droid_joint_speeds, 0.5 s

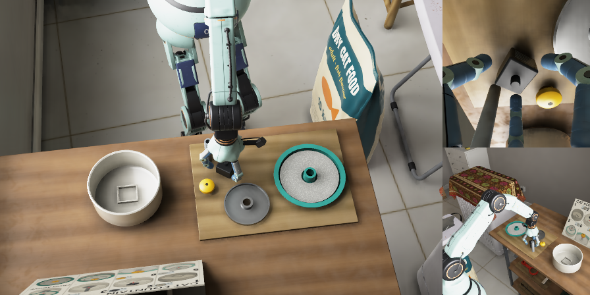R joints 16 45 86 4 42 31, 526 -155 45, -1 1 -100, 65 -76 -1, 68, tips 0 -42 146, 36 21 147, -37 21 147. Torso joints 269. Base. Camera 1322 -460 1622, -47 17 -87, 37 93 -1

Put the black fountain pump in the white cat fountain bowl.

[0.00, 0.02, 0.00, 0.00, -0.02, 0.00, 0.62, 0.000, 0.018, 0.000, -0.015, -0.009, 0.000, 0.017, -0.009, 0.000, 0.000, 0.000, 0.000, 0.000]
